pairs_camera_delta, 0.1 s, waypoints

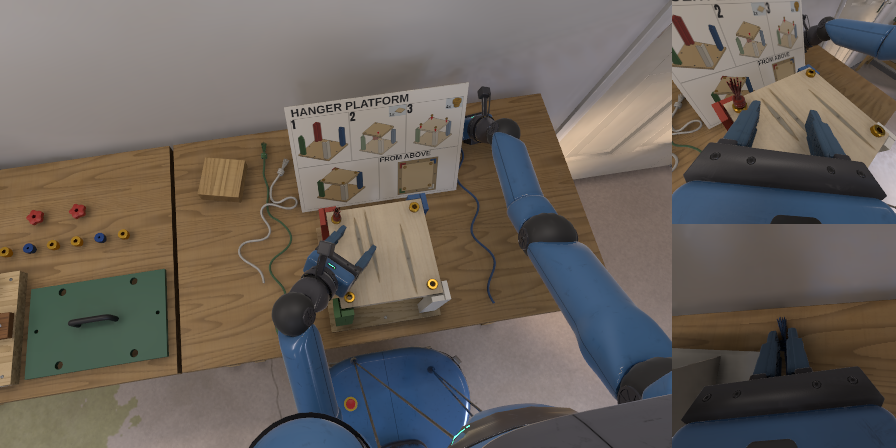R 324 -292 1232, -33 -35 88, 93 -28 24, 14. L 40 39 908, 51 -52 68, 82 54 -20, 64. Base. Camera 1940, -1 -33 -94

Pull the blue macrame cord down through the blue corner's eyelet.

R: position x=+4 y=-1 z=-5 rotation rx=+1.7 ry=-0.7 rz=+0.5 grip=-4 | L: position x=+1 y=+0 z=-1 rotation rx=+0.2 ry=+0.0 rz=+0.3 | base forward=+0 left=+0 turn_left=+0.0
